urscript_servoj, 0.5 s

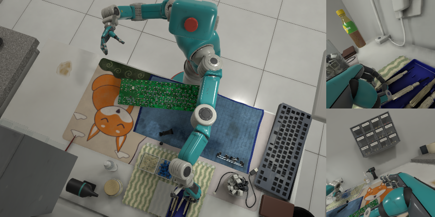R joints 57 43 -13 111 -75 53 -130, 391 -71 886, -21 97 -12, 96 23 15, 63, tips 10 -8 81, 14 69 82, 3 70 83, -8 70 80, -19 69 68. L joints 115 61 -94 29 -132 78 -69, 370 567 773, 38 30 -88, 66 -75 3, 0, tips 13 -23 72, 13 -35 74, 4 -29 44, -7 -27 39, -14 -26 36. Torso joints 102. Camera 444 505 1749, -13 -29 -95, -91 42 0
servoj([0.9940, 0.7438, -0.2250, 1.9364, -1.3009, 0.9288, -2.2611]) # right
rq_move(0) # right
set_thumb([0.010, -0.008, 0.081]) # right
set_index([0.014, 0.069, 0.082]) # right
set_middle([0.003, 0.070, 0.083]) # right
set_ring([-0.008, 0.070, 0.080]) # right
set_little([-0.019, 0.069, 0.068]) # right
servoj([2.0047, 1.0617, -1.6484, 0.4993, -2.3020, 1.3600, -1.2040]) # left
rq_move(255) # left
set_thumb([0.013, -0.023, 0.072]) # left
set_index([0.013, -0.035, 0.074]) # left
set_middle([0.004, -0.029, 0.044]) # left
set_ring([-0.007, -0.027, 0.039]) # left
set_little([-0.014, -0.026, 0.036]) # left
set_torso([0.102])

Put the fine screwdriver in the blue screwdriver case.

servoj([0.9966, 0.7431, -0.2266, 1.9361, -1.3023, 0.9286, -2.2590]) # right
servoj([1.9869, 0.9741, -1.6381, 0.3163, -2.2753, 1.3119, -1.2908]) # left
rq_move(253) # left
set_thumb([0.013, -0.026, 0.071]) # left
set_index([0.013, -0.031, 0.072]) # left
set_middle([0.004, -0.029, 0.045]) # left
set_little([-0.014, -0.026, 0.035]) # left
